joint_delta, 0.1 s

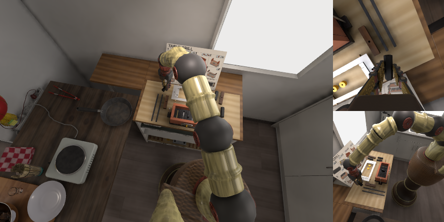R joints -37 67 3 67 -1 44 -126, 630 450 76, -1 -2 -100, 28 96 -2, 26. Torso joints 417. Base. Camera 37 221 1044, 38 14 -91, 36 -93 0

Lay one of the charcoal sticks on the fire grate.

R502458514545497498667474 B500500500
